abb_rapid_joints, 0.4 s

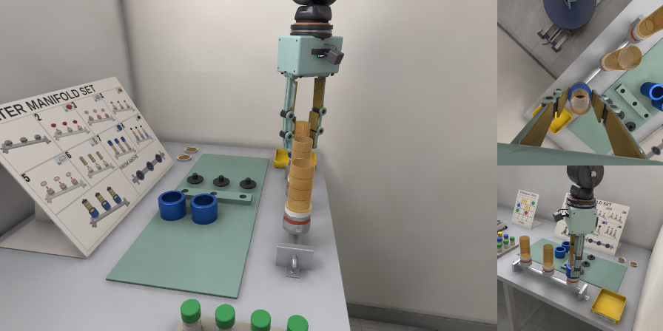R joints 40 36 117 0 28 -166, 549 -428 141, 0 0 -100, 81 59 0, 58. Torso joints 147. Camera 581 267 389, 13 -90 -43, -99 -15 2
MoveAbsJ [39.6,35.9,116.6,0.1,27.9,-165.9], vmax, fine, tool0;
g_MoveTo 58.2;
Set_torso [147.0];

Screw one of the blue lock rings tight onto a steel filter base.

MoveAbsJ [39.6,37.8,117.2,0.0,25.0,-165.8], vmax, fine, tool0;
g_MoveTo 48.7;
